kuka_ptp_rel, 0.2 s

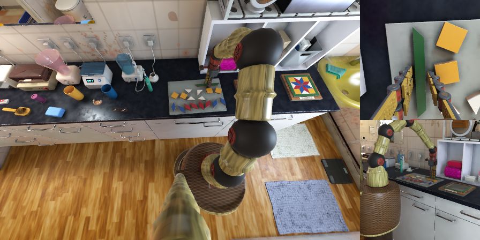R joints -3 24 31 80 0 45 83, 659 31 35, 0 0 -100, -98 -17 0, 31. Torso joints 247. Camera 35 197 812, 36 3 -93, 9 -100 0

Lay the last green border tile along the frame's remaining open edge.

GRIP(16.7)
